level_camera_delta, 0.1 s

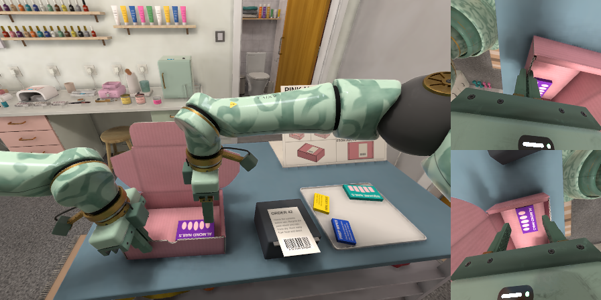R -37 348 297, 1 100 1, 5 0 -100, 65. L -171 405 232, 27 96 2, -6 0 100, 2. Base. Head 0 35. Camera 1311, 0 56 83, 100 0 0

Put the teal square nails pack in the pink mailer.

R567491500499502500500 L501500500500500500498 B500500500
